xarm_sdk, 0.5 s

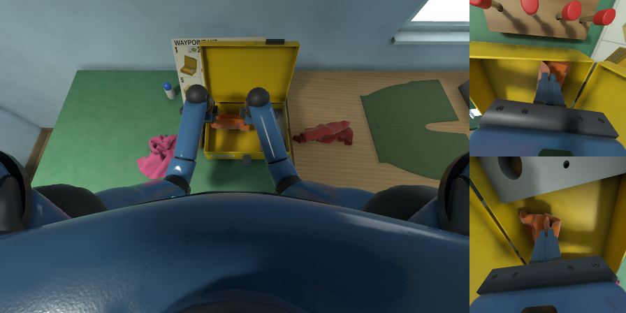R 539 -58 111, 23 8 -97, -97 6 -22, 3. L 548 101 111, 21 -11 -97, 97 -6 22, 3. Base. Head 0 69. Camera 86 0 834, 36 0 -93, 0 -100 0
right.set_servo_cartesian([539.1, -58.0, 111.1, -167.0, 5.4, -92.4])
right.set_gripper_position(32)
left.set_servo_cartesian([548.2, 101.2, 110.6, 167.2, 5.6, 85.3])
left.set_gripper_position(30)
base.move(0.0, 0.0, 0.0)
head.move(0.1, 68.8)

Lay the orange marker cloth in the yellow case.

right.set_servo_cartesian([477.8, -54.7, 57.8, -173.6, 5.6, -92.6])
right.set_gripper_position(9)
left.set_servo_cartesian([486.3, 104.5, 57.9, 173.9, 5.9, 86.0])
left.set_gripper_position(0)
base.move(0.1, -0.2, 0.0)
